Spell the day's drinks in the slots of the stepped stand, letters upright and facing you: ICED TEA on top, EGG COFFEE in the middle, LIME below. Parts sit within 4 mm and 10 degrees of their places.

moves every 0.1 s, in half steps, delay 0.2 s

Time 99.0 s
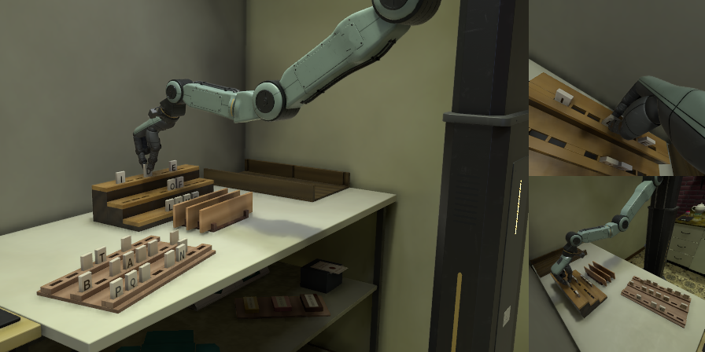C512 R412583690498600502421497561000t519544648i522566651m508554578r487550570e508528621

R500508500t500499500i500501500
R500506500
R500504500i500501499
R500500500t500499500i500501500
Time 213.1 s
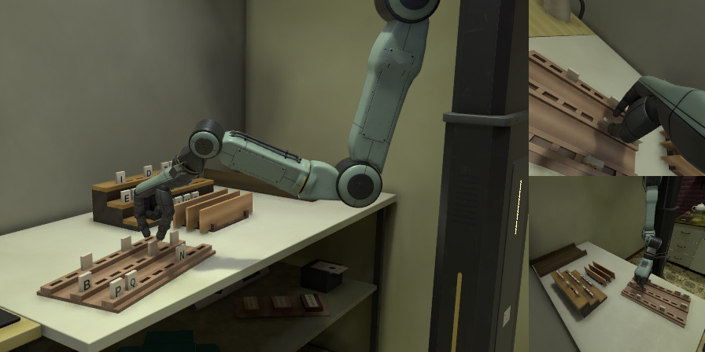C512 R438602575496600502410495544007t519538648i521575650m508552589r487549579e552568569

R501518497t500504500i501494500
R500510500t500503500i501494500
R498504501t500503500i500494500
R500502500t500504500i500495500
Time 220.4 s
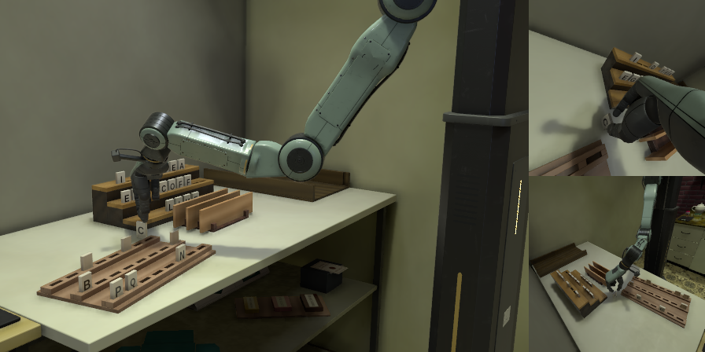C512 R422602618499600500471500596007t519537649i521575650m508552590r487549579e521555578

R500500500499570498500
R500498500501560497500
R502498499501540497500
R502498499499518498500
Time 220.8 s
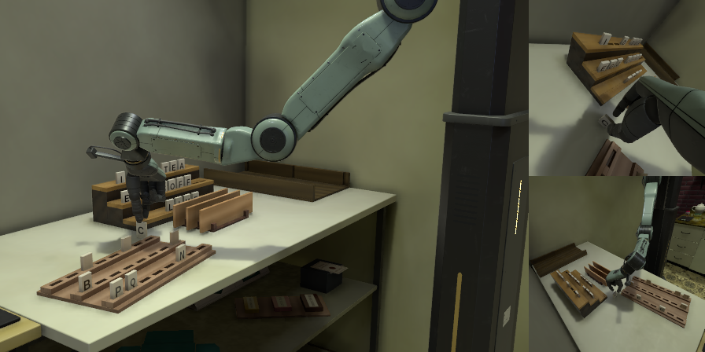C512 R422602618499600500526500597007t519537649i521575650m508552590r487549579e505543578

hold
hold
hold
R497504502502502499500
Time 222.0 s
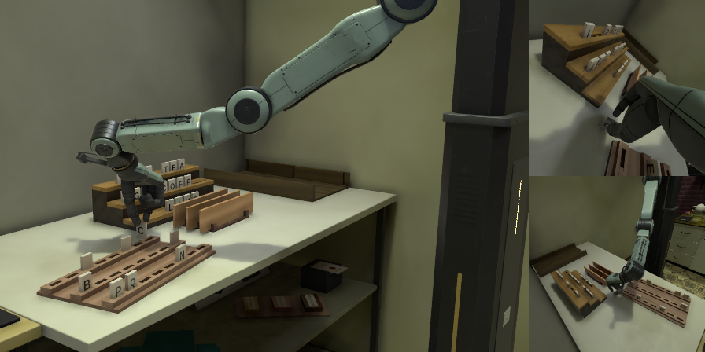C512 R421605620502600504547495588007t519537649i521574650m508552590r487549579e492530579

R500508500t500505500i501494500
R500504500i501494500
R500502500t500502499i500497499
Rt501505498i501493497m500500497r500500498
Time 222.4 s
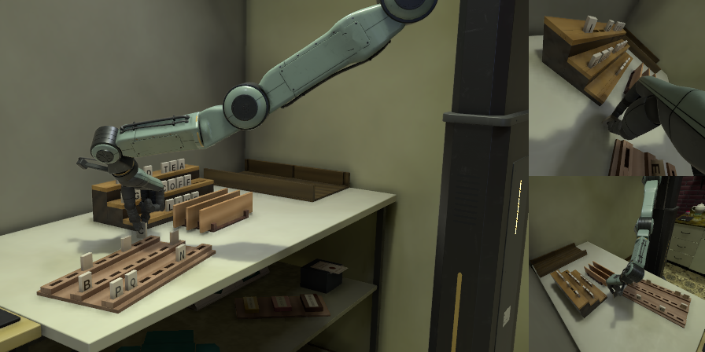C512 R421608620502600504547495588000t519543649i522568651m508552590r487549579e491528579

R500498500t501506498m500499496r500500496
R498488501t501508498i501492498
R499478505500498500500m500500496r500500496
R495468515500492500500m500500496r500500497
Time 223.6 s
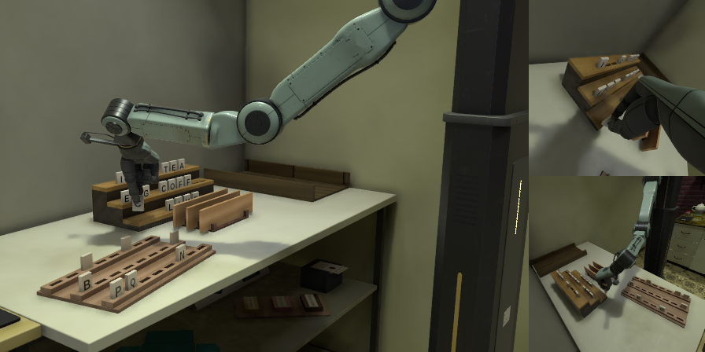C512 R416592633502600505516495599000t519544649i522566651m508552580r487550571e499537584

R485466546501464502500
R485468546500464500500
R483468545500464500500
R483470545499464503500
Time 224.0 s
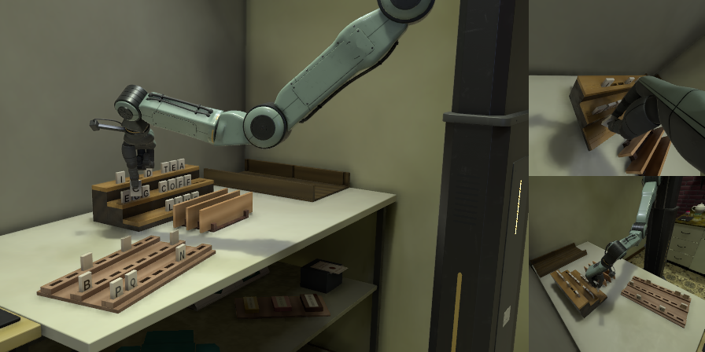C512 R413584643500600505488495599000t519544649i522566651m508553579r487550569e503540589

R485470546499464503500
R485472546501464502500
R483474545501464502500
R483478545500466500500
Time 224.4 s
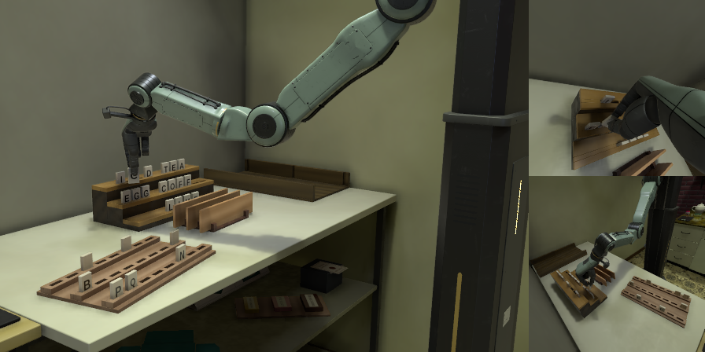C512 R409578653498600504461495592000t519544649i522566651m508553579r487550569e505540596

R484480547500466500500
R484482547499464503500
R485488546499466503500
R487496540501472502500
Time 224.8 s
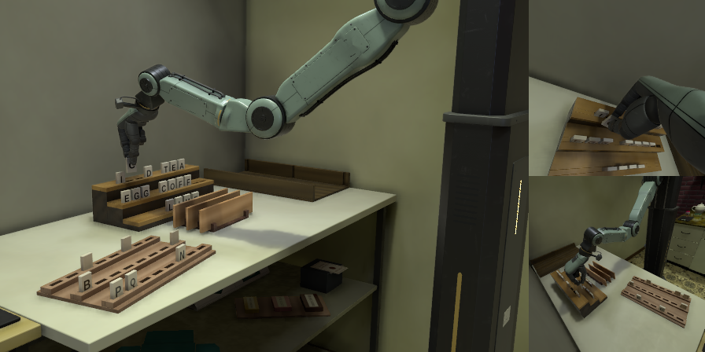C512 R405572663498600504438495578000t519544649i522566651m508553579r487550569e504536604

R491508531500478500500
R492526518498488501500
R496540509
R499538503501500502500
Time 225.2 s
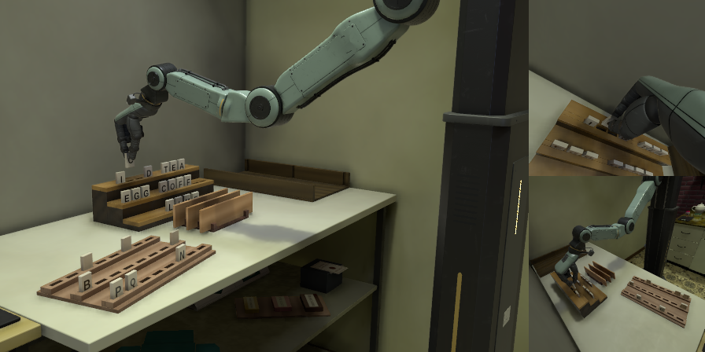C512 R402572672496600504422495563000t519544649i522566651m508553579r487550569e504530612

R502530499
R501516497
hold
hold
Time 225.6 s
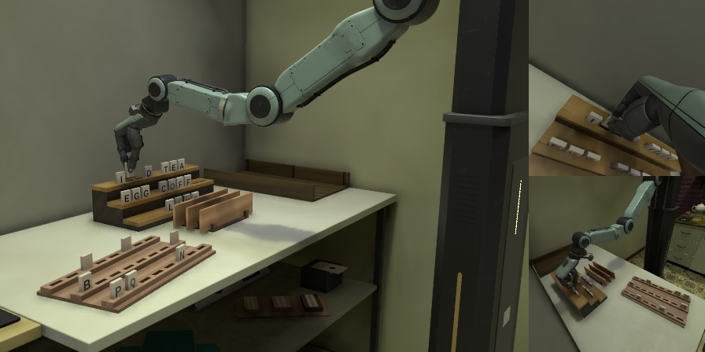C512 R401579673496600503421495561000t519544649i522566651m508553579r487550569e504530612

hold
R500504500
R501508502
R501512502
R500514500501498502500
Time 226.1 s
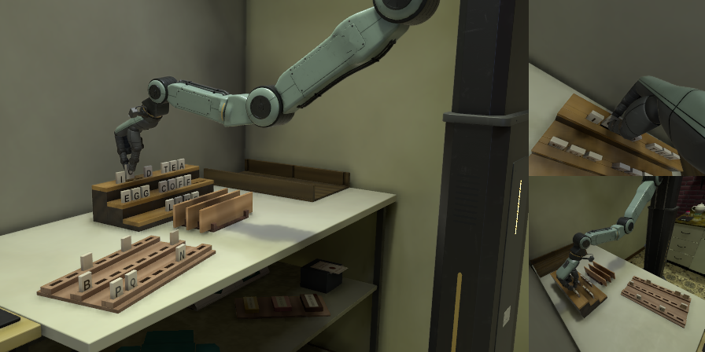C512 R401580673495600504421494562000t519544649i522566651m508553579r487550569e504531612

hold
R500502500500500500500
hold
hold
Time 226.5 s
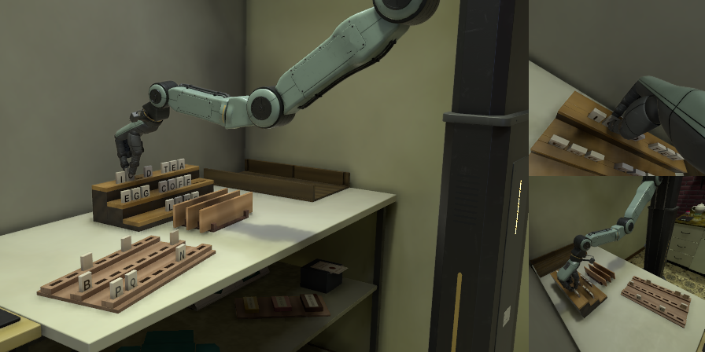C512 R401583673495600504421494561000t519544649i522566651m508553579r487550569e505531612

R500506500t501503499i501496499
R500508500t499500500i500499500
R500508500t500499500i500501500
R500506500
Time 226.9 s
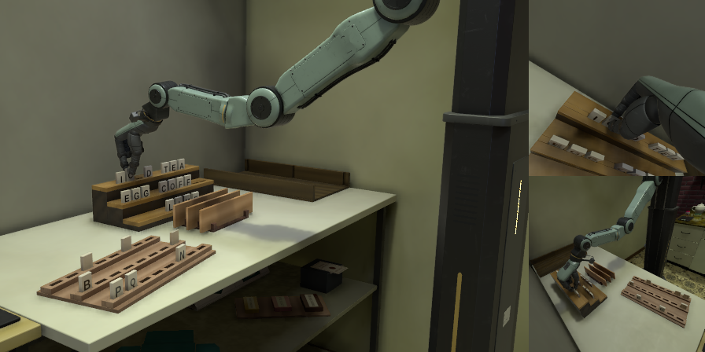C512 R401583673495600504421494561000t519544649i522566651m508553579r487550569e505531612

Rt501499500i500501500
Ri500502500
R500486500t500495500i499505499m500500501r500500501
R502470499t500493500i499508499m500500505r500499505
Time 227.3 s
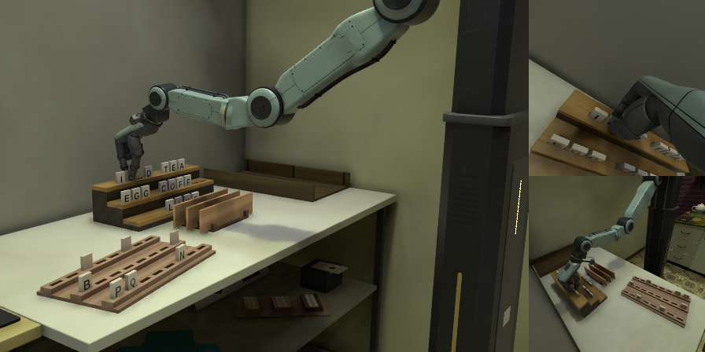C512 R401585673495600504421494561000t519542649i522568651m508553579r487550569e505531612

R507464491t500495500m500500502r500499507
R513470478t500499500i499504500m500498505r500499507
R524482458499496498500i500501500m500498505r500499505
R537492436499494498500r500499503
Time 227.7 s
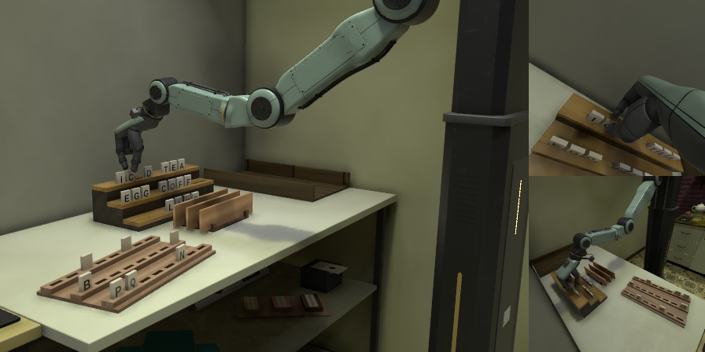C512 R402579673495600504421494561008t519536649i521574650m508553582r487549574e505532612

R546504421500494500500t500501500
R551510414500494500500m499501502r500500501
R555514412499494498500
R552518411498494497500m500501502
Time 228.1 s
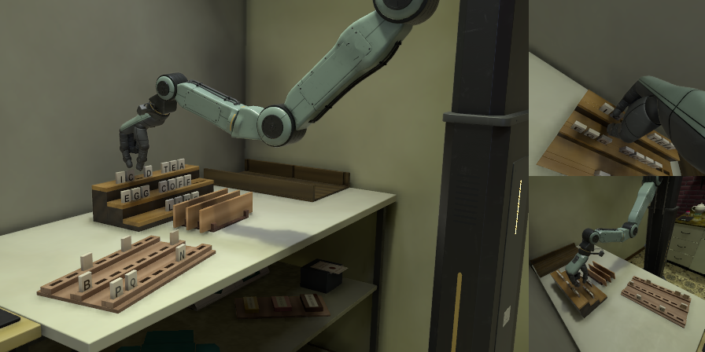C512 R409577660494600504419493558007t519537649i521575650m508551587r487548579e513543604

R552522411498492497500m500501502
R552524411499492498500
R553526413499494498500
R551526414497494499500
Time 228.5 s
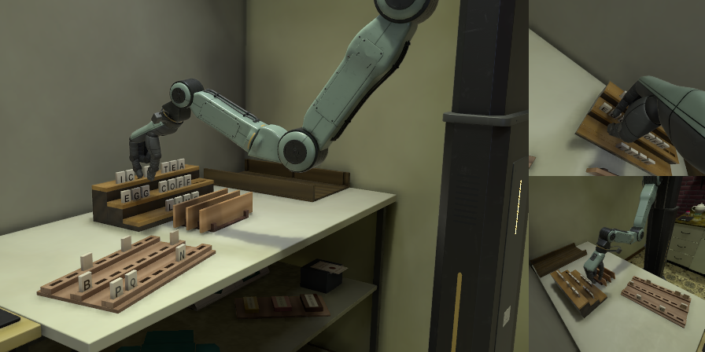C512 R421581641495600504416494554007t519537649i521575650m508552589r487548579e525556593

R550528412497492499500
R551532414499492498500
R549534415498494497500
R549536418498494497500
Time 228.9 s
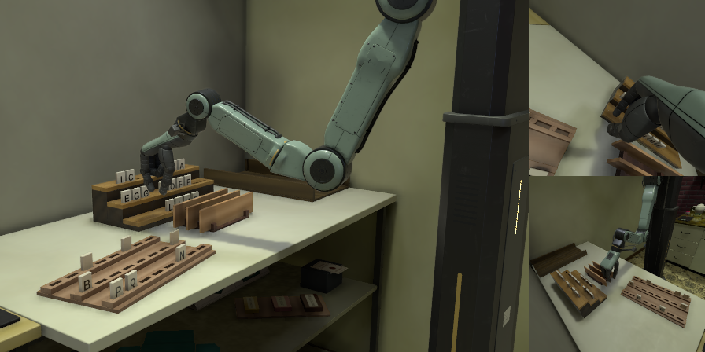C512 R432586621494600503414493550007t519537649i521575650m508552590r487548579e539564583

R544538425499494498500
R538540435
R526536457497496499500
R513528476
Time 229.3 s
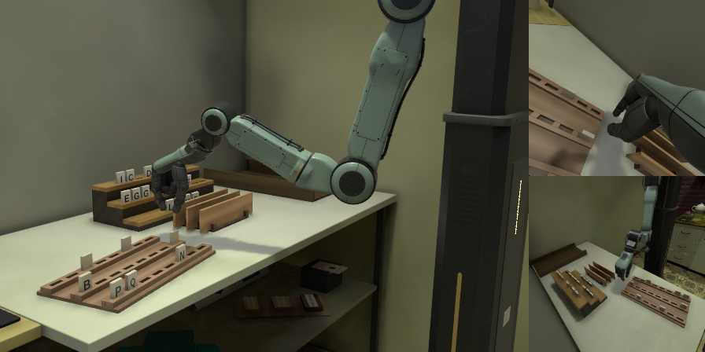C512 R443594603495600503411494546007t519537649i521575650m508552590r487548579e553569575

R506516490
R501506497500500500500
hold
hold
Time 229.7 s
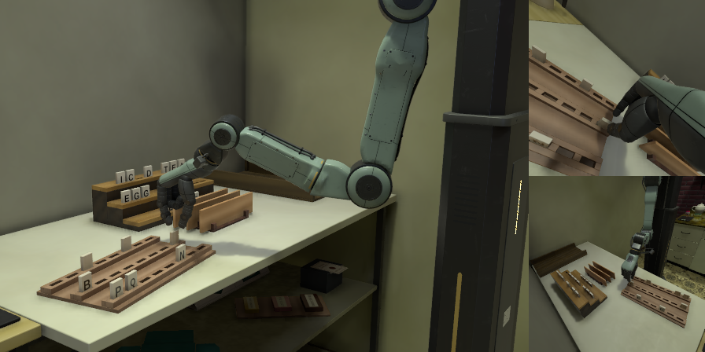C512 R447600597495600502411495545007t519537649i521575650m508552590r487548579e560570573

hold
hold
R499510498
R499520494t500503500i500498500
R498526492t500506500i500495500
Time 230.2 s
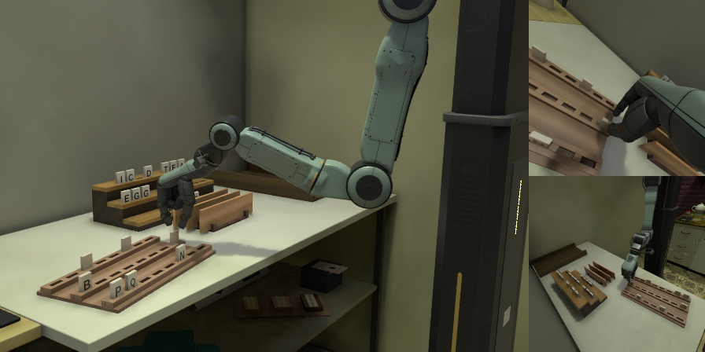C512 R447600597495600502411495545007t519537649i521575650m508552590r487548579e560570573

R497524495i500495500
R499518498t500506500i500494500
R500510500t500505500i501494500
R500506500t500505500i501494500
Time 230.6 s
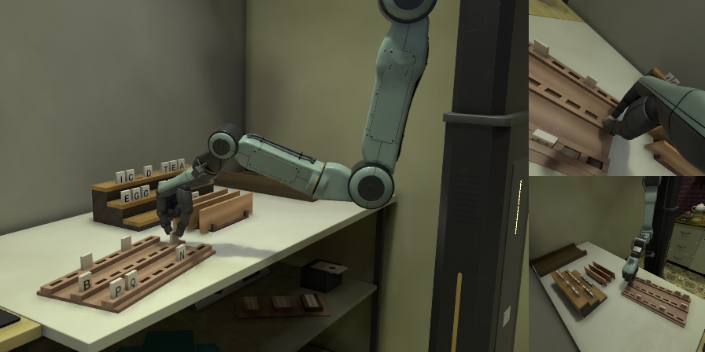C512 R446605596496600502411495545000t519543649i521571650m508552590r487548579e561570573

Rt500502499i500497499
Rt501506497i501494497m500500497r500500498
R500498500t501507497i501493497m500500496r500500496
R500488500t501509498i501492498
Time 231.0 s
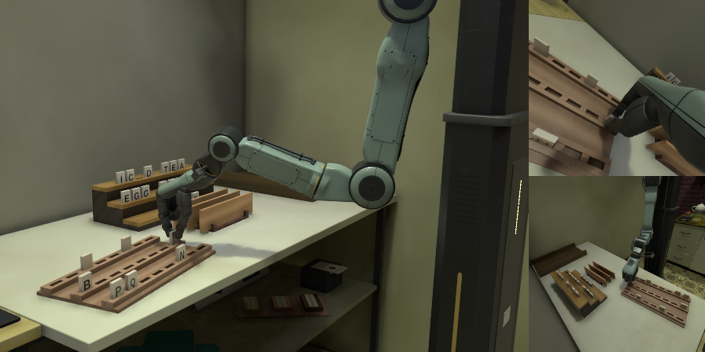C512 R446606596495600502411495545000t519544649i522568651m508552590r487548579e561570573

R500476500500498500500t501508498m500500496r500500496
R497472502500494500500m500500496r500500497
R492474507500490500500m500500496r500500497
R487480513500482500500m500500496r500501497
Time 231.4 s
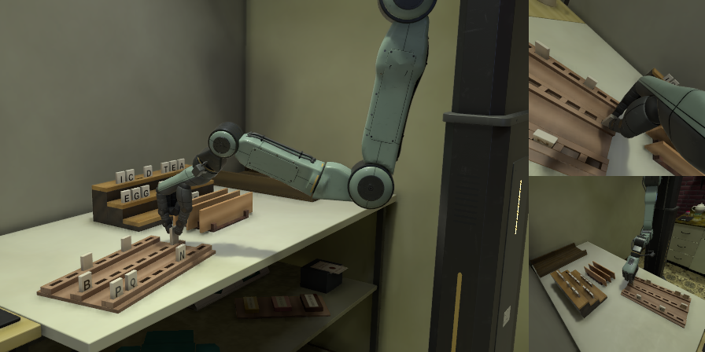C512 R446603596495600502410495544000t519545649i522568651m508552584r487549574e561570573

R482484517500474500500
R481490518500468500500m500501497r500501498
R479492519500466500500r500501498
R479494519500464500500
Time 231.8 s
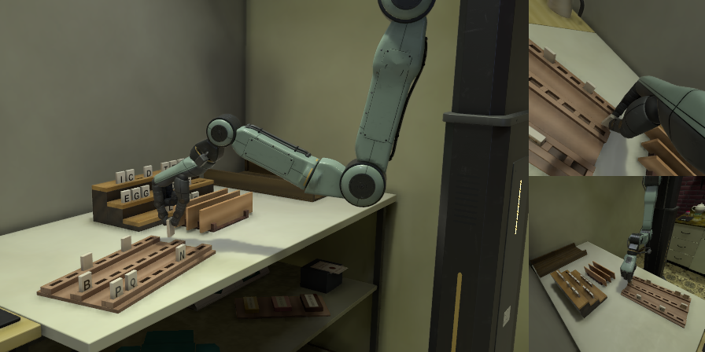C512 R443599598495600501404495529000t519545649i522568651m508552580r487550571e557569574

R479496519498464501500
R481498518498464501500
R481498518500464500500
R479498519500464500500
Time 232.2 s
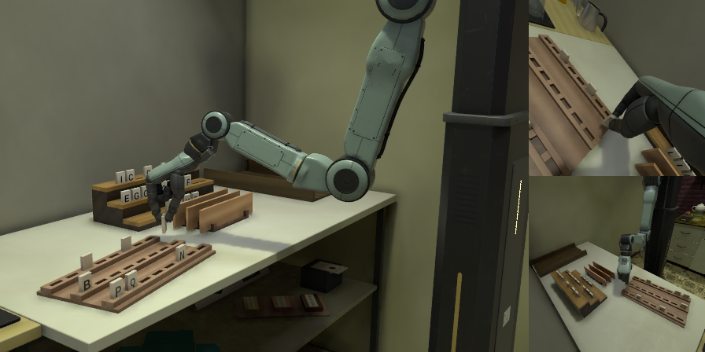C512 R439598603495600500400495501000t519545649i522568651m508553578r487550569e550568579

R479500519500464500500
R479500519500464500500
R482502520500464500500
R481502518498464501500
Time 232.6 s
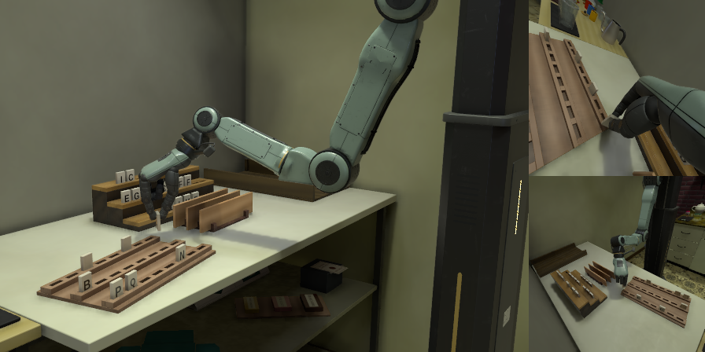C512 R434598607495600499404495473000t519545649i522568651m508553578r487550569e541564585

R479502519498464501500
R479504519500464500500
R481506518500464500500
R481506518500464500500
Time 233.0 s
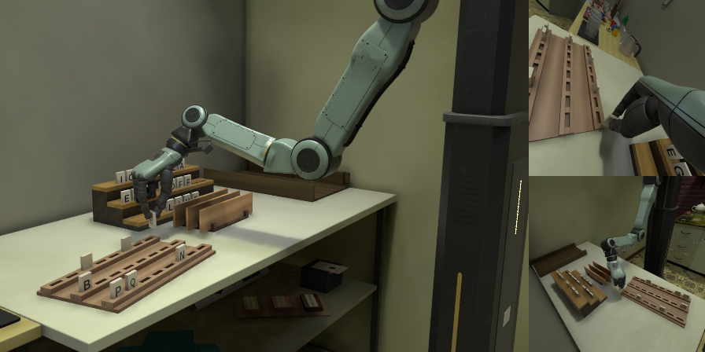C512 R429599611495600497415494448000t519545649i522568651m508553578r487550569e531559593

R479508519500464500500
R477510520500464500500
R479514519500466500500
R482516517500470500500
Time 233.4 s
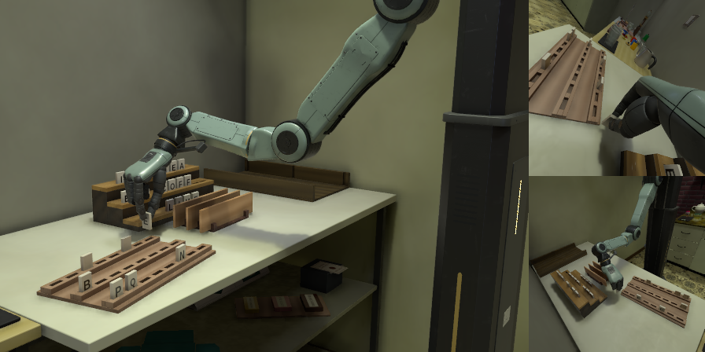C512 R425601615497600496433495426000t519545649i522568651m508553578r487550569e520550601

R485518514500474500500
R487520510500484500500
R494522506501492502500
R499516503501496502500
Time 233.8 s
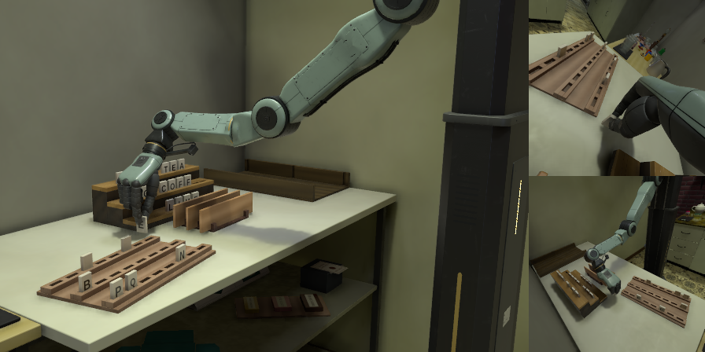C512 R421604619498600495451494413000t519545649i522568651m508553578r487550569e508537608

hold
hold
hold
R501504502497500499500t502507498m500500499
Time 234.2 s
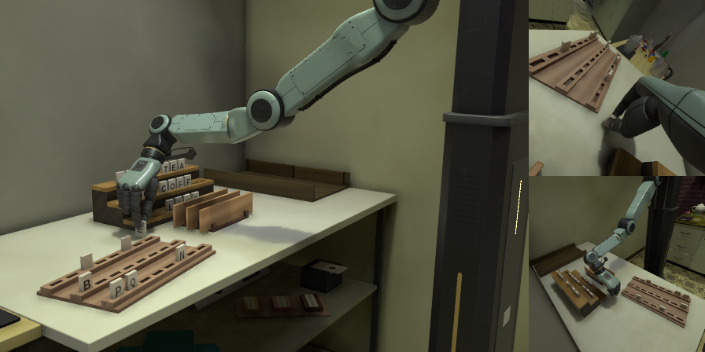C512 R420607619497600495453494412000t519545649i522568651m508553578r487550569e505532610

R500506504494500501500t502505499i501494498
R500506504t500502499i500498499m501500500
R501504502498500501500t499500500i500501500m500500501
R500502500t499500500
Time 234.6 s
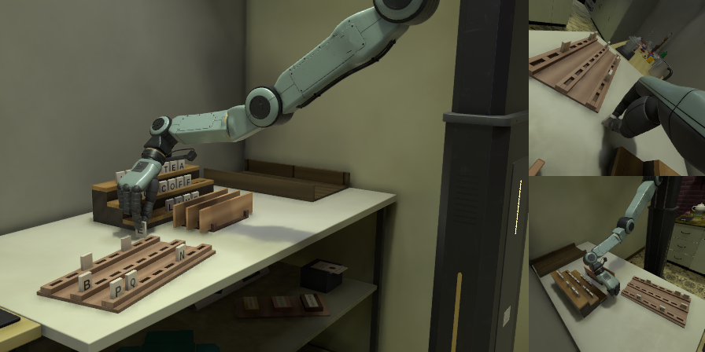C512 R421608620497600492453492412000t519545649i522567651m508553578r487550569e504531611

Rt500499500i500501500
Ri500501500
R500498500t501497500i500503500
R500490500t501494500i499507500m500500502r500499503
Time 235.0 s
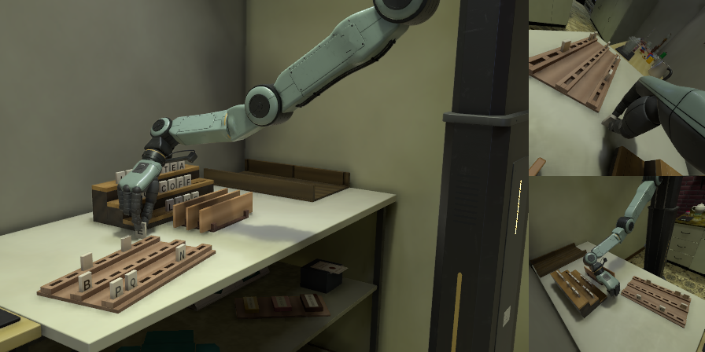C512 R421608619496600492453491412000t519544649i522569651m508554579r487550569e503530612

R502480499m500499506r500499506
R506474494507500496500i499503500m500500505r500499507
R510472489515500494500m500501504r500499506
R507478489513514495500m500500503r500499504
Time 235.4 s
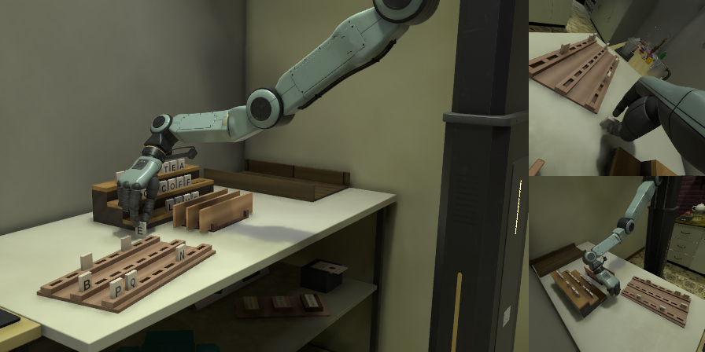C512 R421605620497600493453492412007t520538649i521575651m508553583r487549574e505531611

R504490495505536497500m500500503r500500503
R502498499501556497500r500500502
R501502502499568498500m500500502
R500502500500572500500m500500502
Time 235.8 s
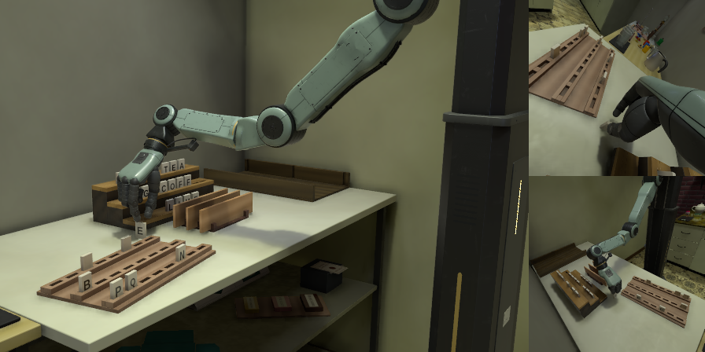C512 R422602618500600500437500422007t520538649i521575651m508553587r487549579e511542605

R501500497501572502500
R501500497501570502500m500499502
R500500500500568500500
R500500500500566500500
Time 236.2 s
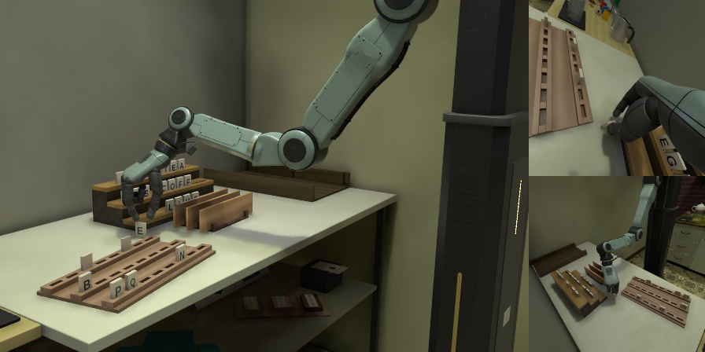C512 R422602618500600500406500466007t520538649i521575651m508553589r487548580e524554596

R500502500501564502500
R499502498503562501500
R499500498502562499500
R500500500502562499500
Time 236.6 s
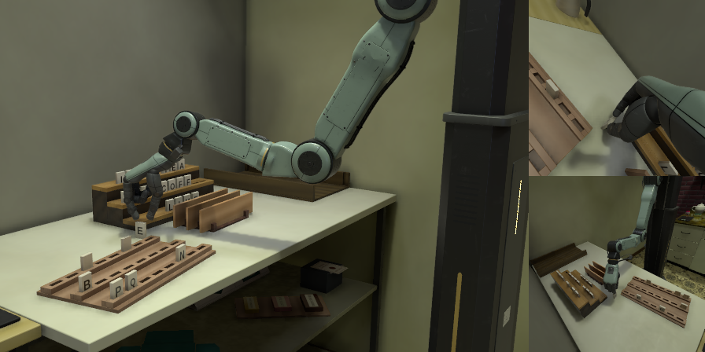C512 R422602618500600499401500516007t520538649i521575651m508552590r487548580e531560588

R498502501502562499500
R499502498500562500500
R499502498500564500500
R500502500501566497500
